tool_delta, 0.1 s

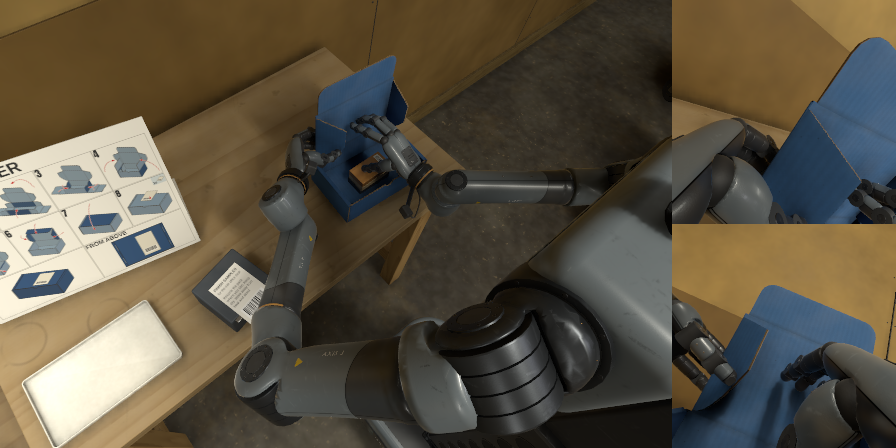R 104 784 621, -70 51 50, -25 -83 49, 95, tips 18 -8 124, 29 103 124, 6 104 124, -18 104 121. L 22 763 607, 75 37 55, 59 1 -81, 36, tips 17 -20 124, 26 -72 125, 6 -72 125, -15 -72 121. Base. Camera 1694, 5 88 47, 100 -5 0

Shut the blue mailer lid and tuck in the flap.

R492491505500499498501t489480490i500500500r500500500 L494500486500499499507t500505500i500498500m500496500r500497500 B500500500
